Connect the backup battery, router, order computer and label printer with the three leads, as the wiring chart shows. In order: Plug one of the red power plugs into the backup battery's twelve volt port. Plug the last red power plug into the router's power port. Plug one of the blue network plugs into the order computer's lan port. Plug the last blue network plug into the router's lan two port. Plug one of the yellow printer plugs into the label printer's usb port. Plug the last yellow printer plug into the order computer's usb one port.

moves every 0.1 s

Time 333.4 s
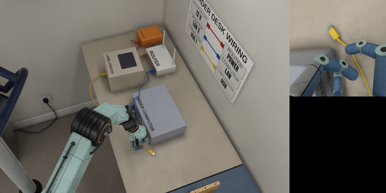C556 R502817389539591484416542534034t500527602i521512633m479512633e457692349

R501501499t500501501
R506505494500498500500
R512510489500496500500
R513514488500496500500t500500501
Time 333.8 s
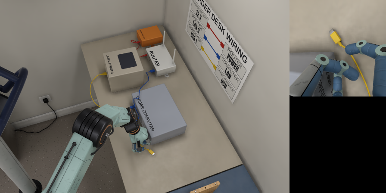C556 R505819387540590485415543532035t500528602i521512633m479512633e459693348

R511515489500497500500
R506514494500499500500
R502513498500501500500
R499508498500503500500
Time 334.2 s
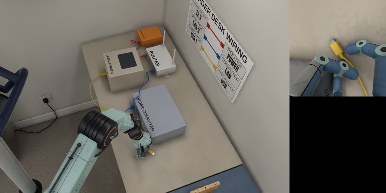C556 R508825384540591485415542530035t500528603i521512633m479512633e462696348

R497502496500504500500
R494500493500506500500
R493500492500508500500
R493500492500510500500
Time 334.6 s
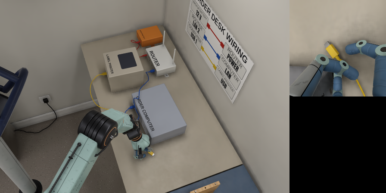C556 R505826381538591482418542538035t500528603i521512633m479512633e462696349

R494500493500509500500
R496500495500505500500
hold
hold
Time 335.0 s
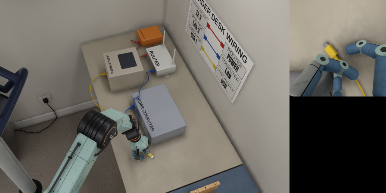C556 R504826379537591479421542545035t500528603i521512633m479512633e462696349

hold
hold
R502500502500502500500
R505500504501504501500
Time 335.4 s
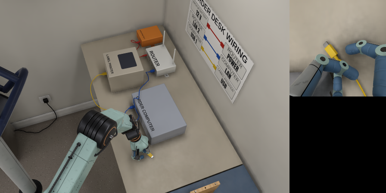C556 R504826379537591479422542546035t500528603i521512633m479512633e462696349

R506501504501504501500
R505500504500503501500
R503500502500502501500
R501500501
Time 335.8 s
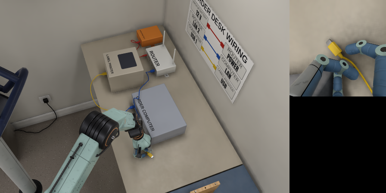C556 R506826381534591478423541550035t500528603i521512633m479512633e463698349

hold
hold
Ri493496502m507496502
hold
Ri492496502m507496502
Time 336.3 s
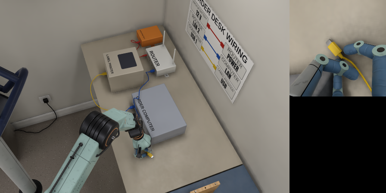C556 R506826381534591478423541550029t500528603i517509635m483510635e463698349

Ri491495499m509495499
Ri490494497m510495498
Ri490494495m510494496
Ri490494494m510494495
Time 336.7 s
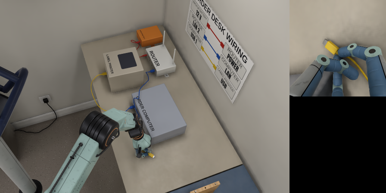C556 R506826381534591478423541550015t500528603i508504634m491504634e463698349

Rt500500498i488495493m511495493
Rt500500497
Ri489498493m511499494
Ri489499493
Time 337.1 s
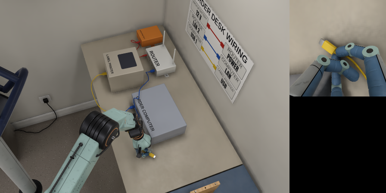C556 R506826381534591478423541550013t500528600i507500634m492501634e463698349

hold
R500499500
R500491500
R500482500
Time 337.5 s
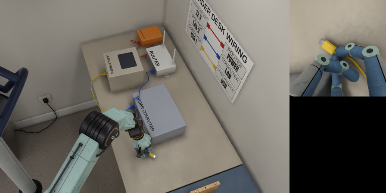C556 R506825381534591478423541550013t500528600i507501634m492501634e463697348

R500475499
R500474499
R500483500
hold
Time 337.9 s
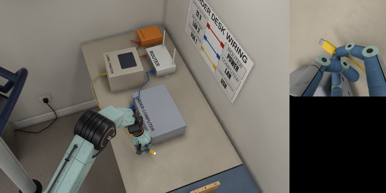C556 R506815381534591478423541550013t500528600i507501634m492501634e461690345

R500500500
hold
R500497500
R500487500501499499500
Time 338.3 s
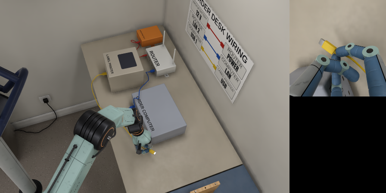C556 R506814381534591478423541550013t500528600i507501634m492501634e461690345

R498474502503497499500
R493463510504489499500
R486460519503480500500
R479470529501475501500
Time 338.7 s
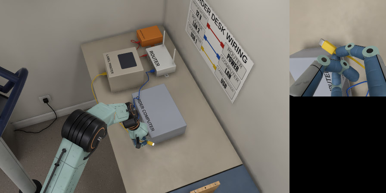C556 R502798387538592490415539534013t500528600i507500634m492501634e455679339

R475484537500472502500
R473495540499471502500
R472501541499470501500
R473509539498471500500
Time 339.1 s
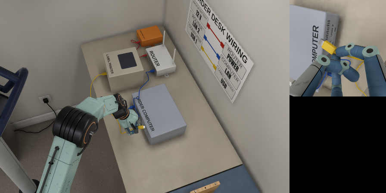C556 R490797405538592505408538493013t500528600i507500634m492501634e448677341

R475518536497472501500
R482534527495477502500
R489544516495484502500
R496535507497492501500
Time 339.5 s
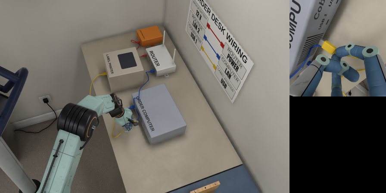C556 R482812415534594509414534463013t500528600i507501634m492501634e447688350

R499519502
R500507499500500500500
hold
hold
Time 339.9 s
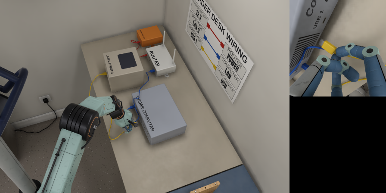C556 R482815415534594509414534463013t500528600i507500634m492501634e448691353

hold
hold
R505506495500500501500
R511511491
R513513490500500501500
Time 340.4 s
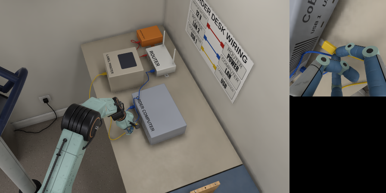C556 R485817413533594509414534463013t500528600i507501634m492501634e450692353

R511512491
R509510492
R507506495500500501500
R504503497
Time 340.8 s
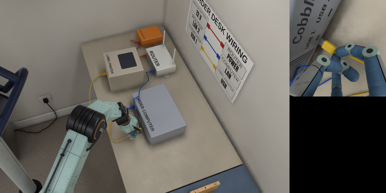C556 R489821410532594509413533463013t500528600i507501634m492501634e453694352

hold
hold
hold
R501500501
R502500502
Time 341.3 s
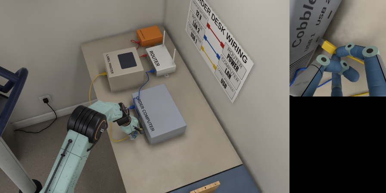C556 R489822410531595509413532463013t500528600i507501634m492501634e453694352

R503500502
R504500502
R504500501
R504500501
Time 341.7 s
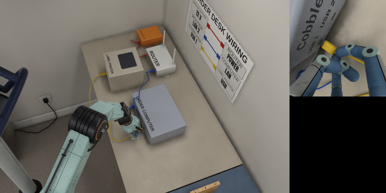C556 R491822410531595509413532463013t500528600i507501634m492501634e454695352

hold
hold
hold
R502499502500501500500
R503498503500501501500
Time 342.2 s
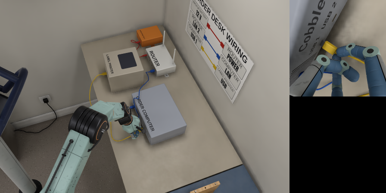C556 R491822410531595508413532463014t500528600i508502634m492502634e454695352

R504498503500501501500
R505499502499501501500
R505500502
R505500503
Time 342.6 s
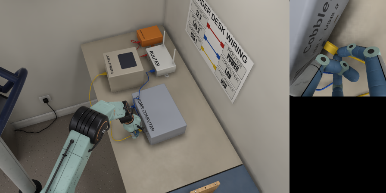C556 R492821411530595507412530464014t500528600i508504635m492504635e455696352

R506500503
R506500503
R506500503
R507500503
